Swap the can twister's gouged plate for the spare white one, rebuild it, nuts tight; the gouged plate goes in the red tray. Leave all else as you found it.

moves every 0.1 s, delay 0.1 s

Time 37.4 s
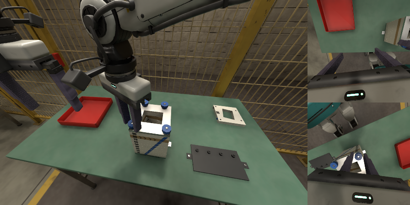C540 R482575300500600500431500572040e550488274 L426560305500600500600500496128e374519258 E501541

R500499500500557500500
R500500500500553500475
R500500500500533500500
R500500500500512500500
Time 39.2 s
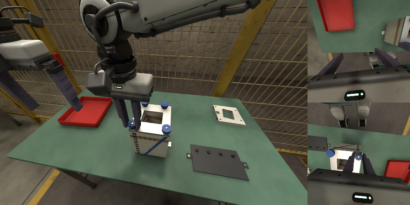C540 R483575300500600500400500509029e553491277 L426560305500600500600500496128e374519258 E501541

R499500501500443500500
R499500501500443500500
R499500501500442500500e503515511
R498500501500442500500
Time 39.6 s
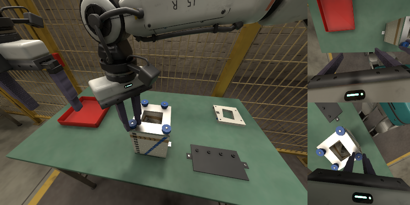C540 R483575300500600500429500430029e556499284 L426560305500600500600500496128e374519258 E501541

R498500501500443500500
R498500501500443500500
R498500501500442500500
R498500500500442501500e501512507
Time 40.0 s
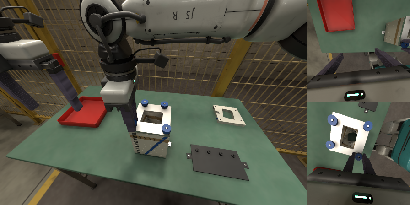C540 R483575300500600500507500400029e557505288 L426560305500600500600500496128e374519258 E501541

R498500500500442501500
R498500500500442500500
R498500499500442500500
R498500499500443501500
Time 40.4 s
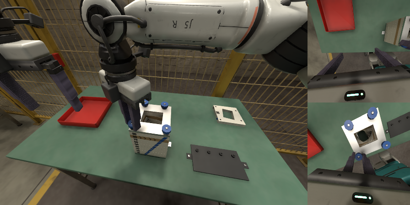C540 R483575300500600500581500442029e557511291 L426560305500600500600500496128e374519258 E501541

R498500499500443500500
R499500499500442500500e498509503
R499500499499442500500
R499500499499442500500
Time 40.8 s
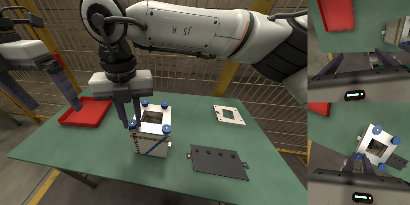C540 R483574300500600500597500524029e557517293 L426560305500600500600500496128e374518258 E501541

R499500499500446500511
R500500499500466500500
hold
hold
